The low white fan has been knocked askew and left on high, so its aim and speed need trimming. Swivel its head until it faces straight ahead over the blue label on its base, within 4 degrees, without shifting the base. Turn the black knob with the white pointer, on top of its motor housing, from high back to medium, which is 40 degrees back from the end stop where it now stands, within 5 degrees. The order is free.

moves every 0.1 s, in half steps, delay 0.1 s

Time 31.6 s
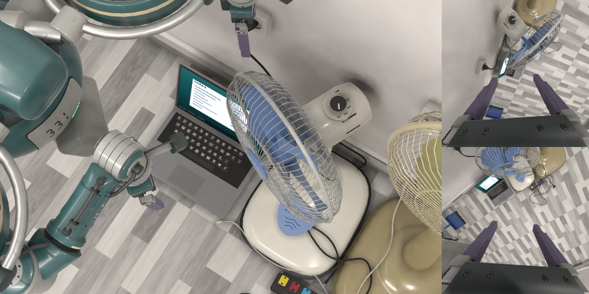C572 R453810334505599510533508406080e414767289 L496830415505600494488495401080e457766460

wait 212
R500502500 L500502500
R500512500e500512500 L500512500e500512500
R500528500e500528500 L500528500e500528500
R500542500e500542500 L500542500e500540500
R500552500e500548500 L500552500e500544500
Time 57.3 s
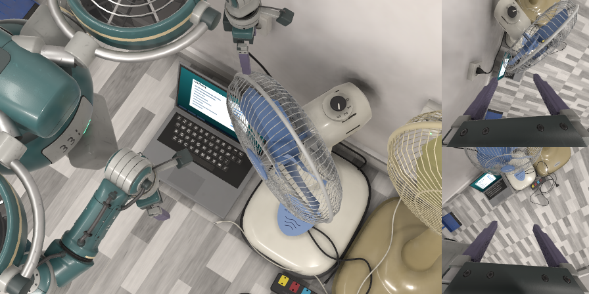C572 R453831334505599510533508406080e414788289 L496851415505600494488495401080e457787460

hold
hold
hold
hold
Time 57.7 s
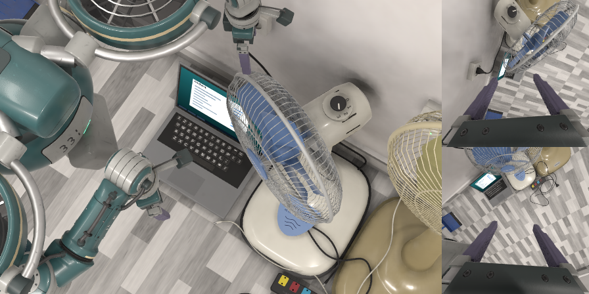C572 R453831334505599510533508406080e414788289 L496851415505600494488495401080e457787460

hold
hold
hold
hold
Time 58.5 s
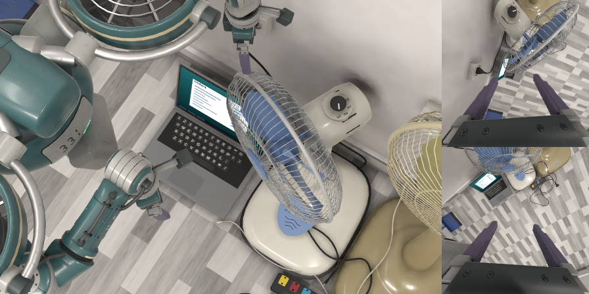C572 R453831334505599510533508406080e414788289 L496851415505600494488495401080e457787460

hold
hold
hold
hold
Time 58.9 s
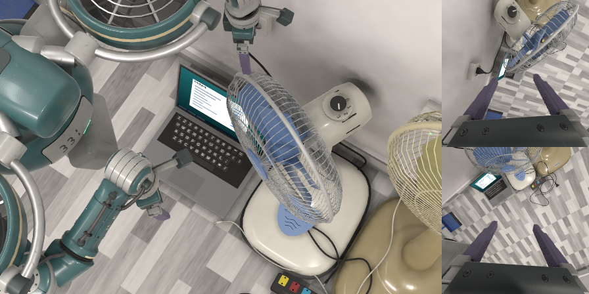C572 R453831334505599510533508406080e414788289 L496851415505600494488495401080e457787460

hold
hold
hold
hold
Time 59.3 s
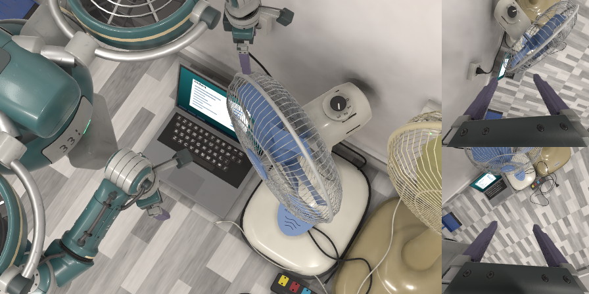C572 R453831334505599510533508406080e414788289 L496851415505600494488495401080e457787460

hold
hold
hold
hold
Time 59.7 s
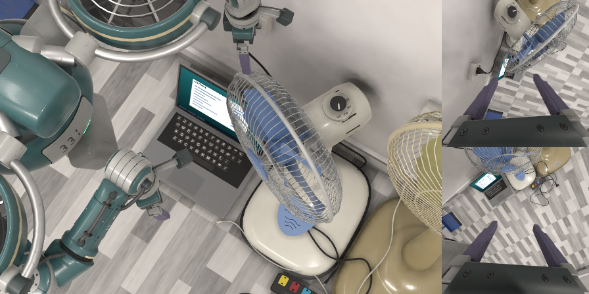C572 R453831334505599510533508406080e414788289 L496851415505600494488495401080e457787460

hold
hold
hold
hold
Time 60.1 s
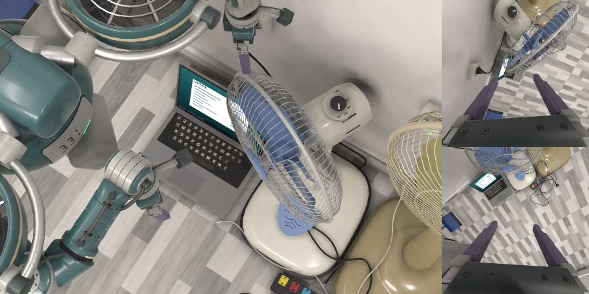C572 R453831334505599510533508406080e414788289 L496851415505600494488495401080e457787460

hold
hold
L521496494495502494460
L541496489491504489460
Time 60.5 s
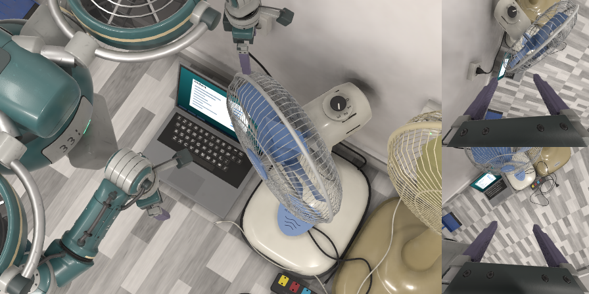C572 R453831334505599510533508406080e414788289 L496851415505600494488495401080e457787460

L557512492489506480460
L565532498489508472460
L559560513493508469460
L547578524497508468460
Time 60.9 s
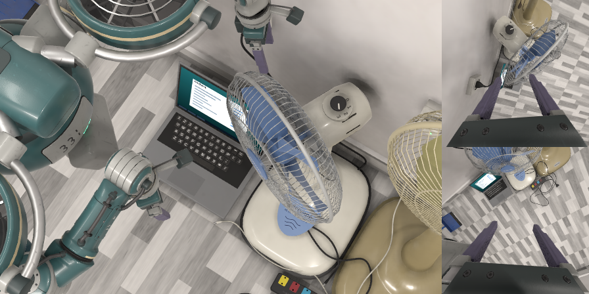C572 R453831334505599510533508406080e414788289 L506853413515598488484490402061e458788460

L532590532501506469460
L521598535504504472461
L511600534507504475500
L502598530509504478500
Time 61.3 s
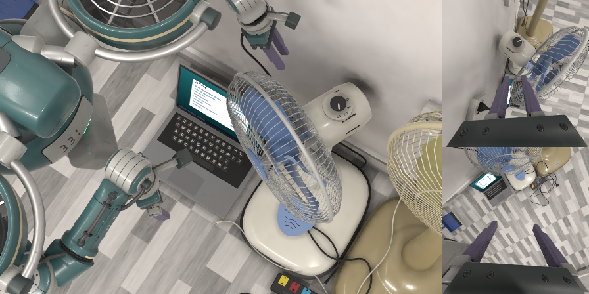C572 R453831334505599510533508406080e414788289 L515872419537592485477494403021e457789460

L492592521508502481500
L486582511506500487500
L482556497505500491500
L481532486
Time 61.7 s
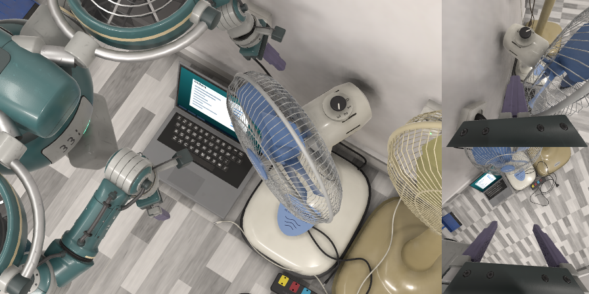C572 R453831334505599510533508406080e414788289 L514891424548587489474502403000e458800459

L480514477501502498500
L479506473500504500500
L481502473500506500500
L478502469499508502500
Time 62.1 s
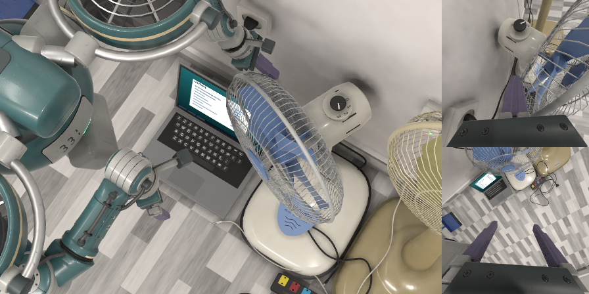C572 R454831334505599510533508406080e414788289 L511896420550586490473504404000e458805458

L477504466499508502500
L479504467499508502500
L479504467499508502500
L480504467499508502500
